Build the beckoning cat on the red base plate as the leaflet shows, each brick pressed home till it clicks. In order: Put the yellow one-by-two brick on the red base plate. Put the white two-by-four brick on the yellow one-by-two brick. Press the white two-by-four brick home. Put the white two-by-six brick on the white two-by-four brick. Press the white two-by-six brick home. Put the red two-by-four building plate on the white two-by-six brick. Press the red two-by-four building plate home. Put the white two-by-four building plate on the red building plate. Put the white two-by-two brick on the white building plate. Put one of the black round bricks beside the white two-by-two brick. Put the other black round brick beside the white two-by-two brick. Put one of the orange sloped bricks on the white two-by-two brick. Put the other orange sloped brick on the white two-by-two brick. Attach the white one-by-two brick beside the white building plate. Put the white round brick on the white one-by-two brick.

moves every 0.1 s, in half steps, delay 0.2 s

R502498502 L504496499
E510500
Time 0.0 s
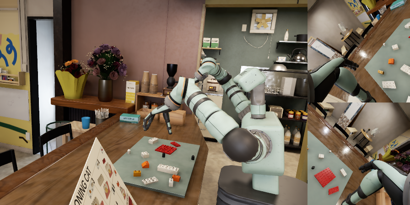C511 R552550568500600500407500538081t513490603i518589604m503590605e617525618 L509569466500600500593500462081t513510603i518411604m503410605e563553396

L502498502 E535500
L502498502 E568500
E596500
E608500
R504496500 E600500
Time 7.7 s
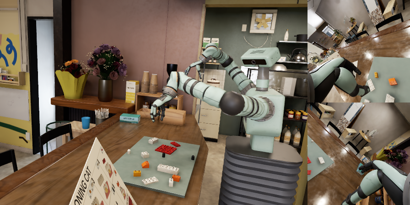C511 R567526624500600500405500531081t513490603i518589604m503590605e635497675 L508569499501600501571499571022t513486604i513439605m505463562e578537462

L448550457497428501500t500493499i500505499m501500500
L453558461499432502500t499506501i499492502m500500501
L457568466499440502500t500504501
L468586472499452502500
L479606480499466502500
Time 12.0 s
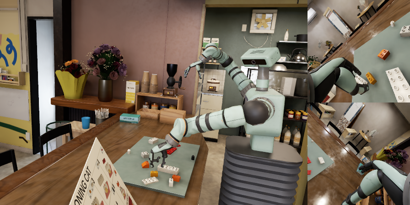C511 R567526624500600500405500531081t513490603i518589604m503590605e635497675 L512614482500600500599500513018t513482605i513440606m505463562e594541449

hold
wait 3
L502498501
hold
hold
hold
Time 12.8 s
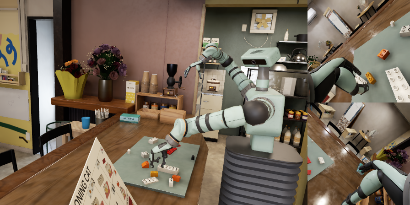C511 R567526624500600500405500531081t513490603i518589604m503590605e635497675 L512614482500600500599500513018t513482605i513440606m505463562e594541449

L501492503499492502500t500495499i500504499
L500488504499478502500t501488498i501511498m500500498
L500486504500460500500t500495499i500505499m501500500
L499488502500442500500t501489497i502511497m500500498
L498488504500432500500t499505501i499496501m500500501
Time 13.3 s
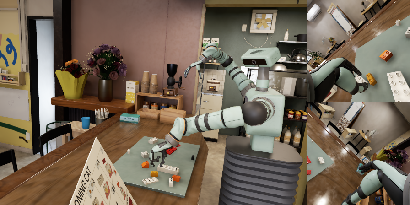C511 R567526624500600500405500531081t513490603i518589604m503590605e635497675 L511613482500600500597500524008t513476604i513446604m505463561e593542449

L497490505500426500500
L497490505498424499500i499493502
L498490504498426499500m500500501
L498492504498426499500e451516542
L497492505498428499500e451508546
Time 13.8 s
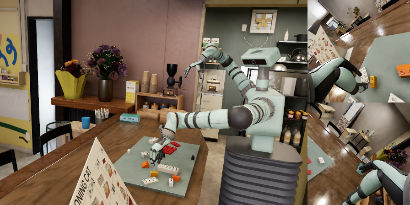C511 R567526624500600500405500531081t513490603i518589604m503590605e635497675 L510611483500600501561499579013t512479604i513443605m505463562e584548455

L498492504497446501500
L501492503497466501500
L504494502500474500500
L503496504500476500500e482492522
L501500507501476498500e476458533
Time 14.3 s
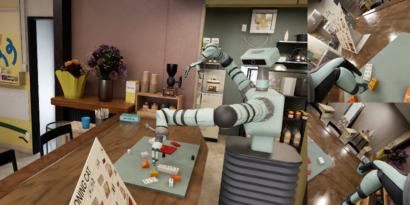C511 R567526624500600500405500531081t513490603i518589604m503590605e635497675 L509610483500600500518500598014t512479604i513443605m505463562e573550464

L502500505501474498500e469426547
Re496502498 L502500501500472500500e469414563
L499500497499474502500e475438557
L500504496
L504512497
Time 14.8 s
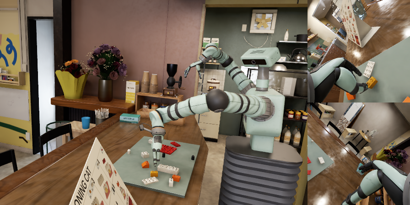C511 R567526624500600500405500531081t513490603i518589604m503590605e635497675 L509611484500600501491499600014t512479604i513443605m505463563e567537474

L506512497498500499500
L504506497
L502500501500500500500
hold
hold
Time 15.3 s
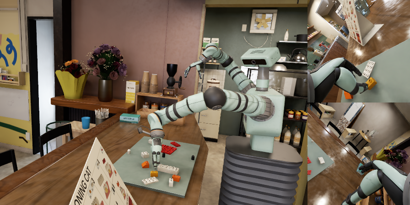C511 R567526624500600500405500531081t513490603i518589604m503590605e636497675 L509614483500600500487500599014t512479604i513443605m505463563e565535478

hold
L504506502t501503500i500497500
L504516502
L504522502
L504524502t500501500
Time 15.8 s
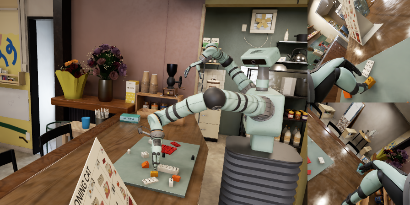C511 R567526624500600500405500531081t513490603i518589604m503590605e635497675 L509616484500600500487500599016t513481604i513442605m505463563e565536478

L502520501
L502516501
L504510502
L504502500
hold
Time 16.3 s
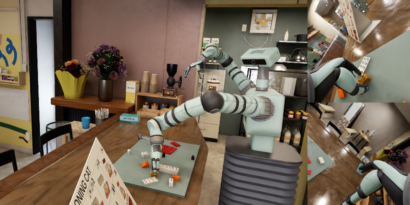C511 R567526624500600500405500531081t513490603i518589604m503590605e635497675 L509622484500600500487500599018t513482604i513440605m505463563e563539480

hold
hold
L502498501t500495500i500505500
L502500501
Lt500495500i500505500
L504498502t500495500i500506500
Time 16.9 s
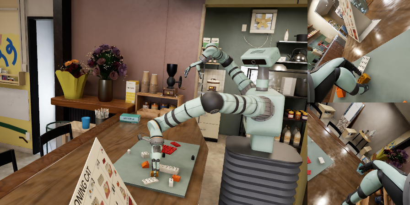C511 R567526624500600500405500531081t513490603i518589604m503590605e636497675 L509623484500600500487500599015t513480605i513442606m505463563e563540480

Li500505500
Lt500496500i500506500
L502496501t500496500i501506500
L502494501t500495499i501507498
L502488501t501482493i503518492m500500498
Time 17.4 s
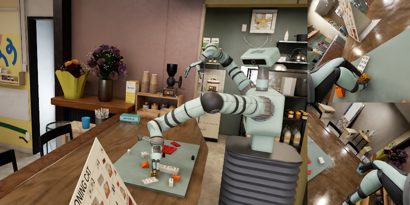C511 R567526624500600500405500531081t513490603i518589604m503590605e635497675 L509623484500600500487500599006t513475605i513449606m505463563e563540480

L504478502t503470486i505528484m500500497
L505462507500506500500t504467483i506530482
L509450518500516500500t505467483i507531482m500500497
L514454537500532500500
L521464559500548500500m500500497
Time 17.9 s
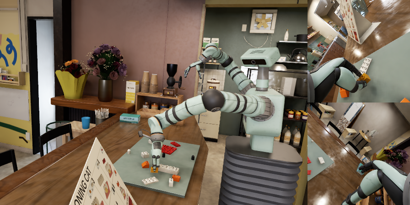C511 R567526624500600500405500531081t513490603i518589604m503590605e635497675 L509619484500600500489500599003t513473604i514451605m505463560e564537479

L525478572500560500500i507532481e511478492
L526490579500566500500
L527496582500568500500m500500498
L527498582500570500500
L530498581500570500500
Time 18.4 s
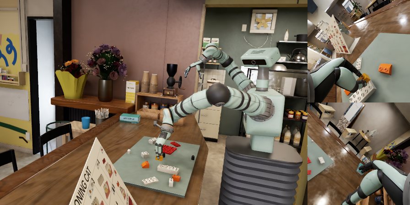C511 R567526624500600500405500531081t513490603i518589604m503590605e635497675 L515611502500600500541500591003t513472604i513451605m505463557e568531476

L530498581501570498500m500500498
L528498580501570498500
L528498580502570501500
L527498582503570499500m500499498e496504503
L527498582501572498500e494500506
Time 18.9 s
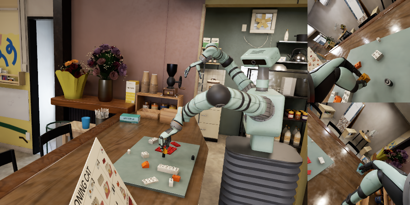C511 R567526624500600500405500531081t513490603i518589604m503590605e635497675 L522611525500600499589500546003t513472604i513451605m505463554e568532475

L527498582500570500500
L528498580502570501500
L527500578503568499500
L525504572501562498500
L518514555501548498500
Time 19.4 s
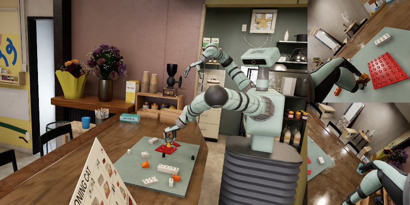C511 R567526625500600500405500531081t513490603i518589604m503590605e635497675 L529612547499600499598500481003t513472604i513451605m505462552e566533477

L512520538503532499500
L507522517502516501500
L504518505
L503512499
L503506499
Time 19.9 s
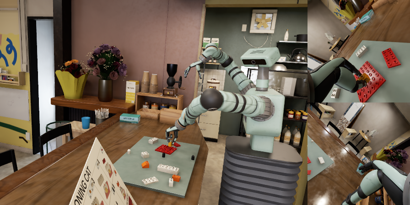C511 R567526625500600500405500531081t513490603i518589604m503590605e635497675 L532617558500600500586500450003t513472604i513451605m505462552e563537481

L502504501
hold
hold
hold
hold
L503498499
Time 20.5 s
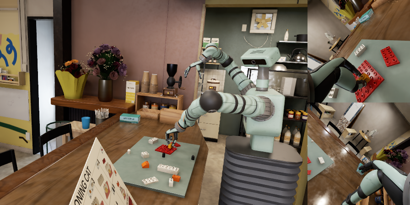C511 R567526624500600500405500531081t513490603i518589604m503590605e635497675 L532619558500600500587500450003t513472604i513451605m505462552e563539481

L504498497
hold
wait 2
L498500495500496500500
L497502489500492500500
L498502490500494500500
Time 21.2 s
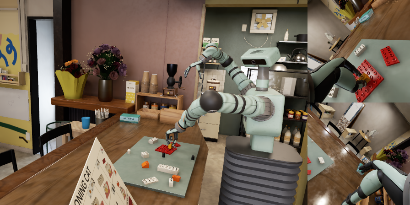C511 R567526624500600500405500531081t513490603i518589604m503590605e635497675 L532619558500600500587500450003t513472604i513451605m505462552e563539481

hold
L503500499
L502502501
L500502500e496498512
L500500500e497494505
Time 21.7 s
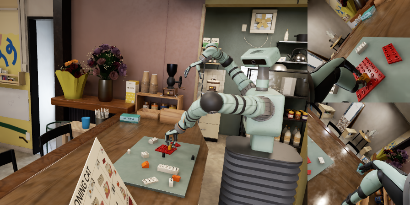C511 R567526624500600500405500531081t513490603i518589604m503590605e635497675 L532620556500600500588500453003t513472604i513451605m505462552e563540480

L504498502
L506500501
L504500500
L503500499
hold
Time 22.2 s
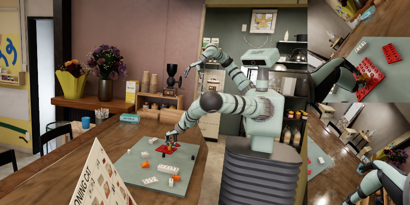C511 R567526625500600500405500531081t513490603i518589604m503590605e635498675 L532621556500600500589500453003t513472604i513451605m505462552e563540481

hold
L502498501
L502496501
hold
L504496502
hold
L504498502
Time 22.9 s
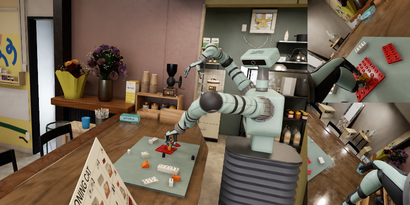C511 R567526624500600500405500531081t513490603i518589604m503590605e635498675 L532621556500600500588500453003t513472604i513451605m505462552e563540481

L504500502
hold
L502500501
L503500499
L503500499
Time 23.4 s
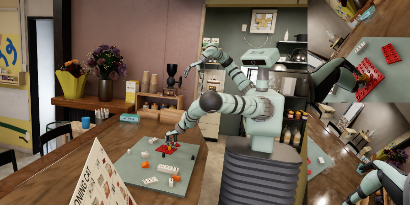C511 R567526624500600500405500531081t513490603i518589604m503590605e635498675 L532621557500600500588500453003t513472604i513451605m505462552e562540481

hold
hold
L503504499
L501508498
L501510498
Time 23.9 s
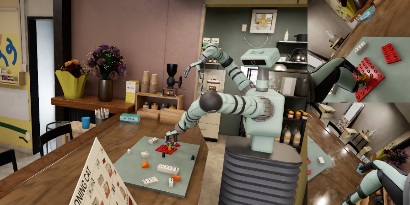C511 R567526624500600500405500531081t513490603i518589604m503590605e635498675 L532621557500600500588500453003t513472604i513451605m505462552e562540481

L503510499
L502512501
L500514500
hold
hold
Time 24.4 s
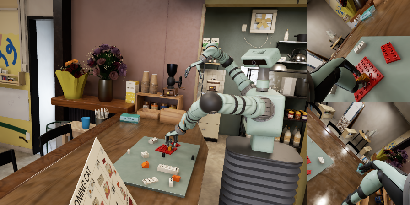C511 R567526624500600500405500531081t513490603i518589604m503590605e635498675 L532622557499600500588501453003t513472604i513451605m505462552e562541481

L500506500
L501502498
L501502498
hold
hold
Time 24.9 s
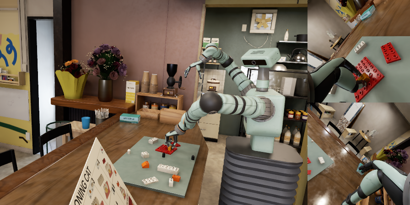C511 R567526625500600500405500531081t513490603i518589604m503590605e635498675 L532622556500600500588500453003t513472604i513451605m505462552e562541481

L502502501t501483494i503517493
L502500501t500501500i500501500
Li500499500
Lt501501500i500499500
L503492499t501501500i500498500
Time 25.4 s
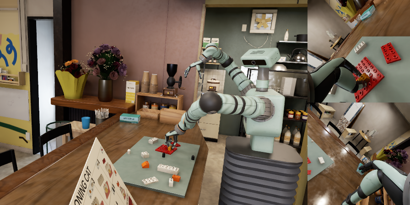C511 R567526624500600500405500531081t513490603i518589604m503590605e635498675 L532622557500600500588500453005t513474604i513451606m505462552e562541481

L503478499500498500500t500502500i500498500
L502460501500496500500t500507499i500491499m500501504
L499450506500492500500t500512500i500487500m500500504
L489452521500478500500t500515500i500483500m500503505
L477460535500460500500t500517500i500482500m500501506
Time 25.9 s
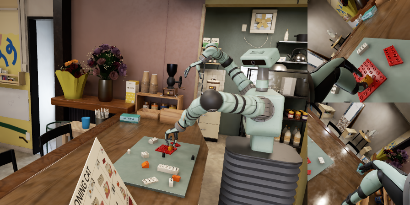C511 R567526624500600500405500531081t513490603i518589604m503590605e635498675 L532616557500600500590500455013t513479604i513444605m505463554e563538481

L469474547500442500500t500518500i500482500m500501505e469480588
L464484556500432500500t500516500i500485500m500499504
L461488561497428501500t500512500i500489499
L461492561497426501500
L460490558499426502500
